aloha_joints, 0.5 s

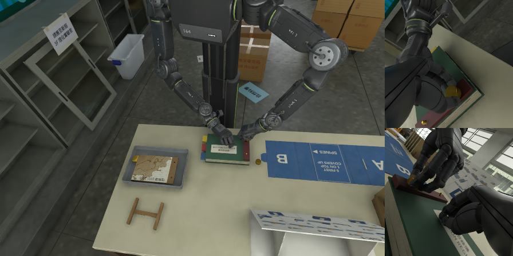R joints 18 -1 -80 63 -62 -8 84, 329 231 827, 23 45 -86, 39 77 51, 0, tips 14 40 102, 21 44 105, 5 42 104, -8 35 51, -18 34 46. L joints 73 66 -145 102 17 12 21, 268 290 840, 1 -1 -100, -22 97 -1, 16, tips 13 -25 104, 20 -53 105, 4 -54 105, -8 -36 47, -18 -35 43. Torso joints 889. Base. Camera 942 424 1720, -55 -35 -76, -45 89 -8
[1.266, 1.159, -2.526, 1.779, 0.290, 0.207, 0.368, 0.19, 0.013, -0.025, 0.104, 0.020, -0.053, 0.105, 0.004, -0.054, 0.105, -0.008, -0.036, 0.047, -0.018, -0.035, 0.043, 0.322, -0.023, -1.388, 1.096, -1.082, -0.142, 1.475, 0.00, 0.014, 0.040, 0.102, 0.021, 0.044, 0.105, 0.005, 0.042, 0.104, -0.008, 0.035, 0.051, -0.018, 0.034, 0.046, 0.889, 0.000, 0.000, 0.000]

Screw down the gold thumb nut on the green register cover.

[1.332, 1.081, -2.583, 1.723, -0.133, 0.322, 0.660, 0.01, 0.007, -0.050, 0.093, 0.018, -0.042, 0.101, 0.005, -0.043, 0.100, -0.008, -0.036, 0.047, -0.018, -0.035, 0.043, 0.312, -0.034, -1.372, 1.068, -1.102, -0.125, 1.481, 0.00, 0.013, 0.042, 0.102, 0.019, 0.039, 0.104, 0.005, 0.036, 0.103, -0.008, 0.035, 0.051, -0.017, 0.034, 0.046, 0.888, 0.000, 0.000, 0.000]
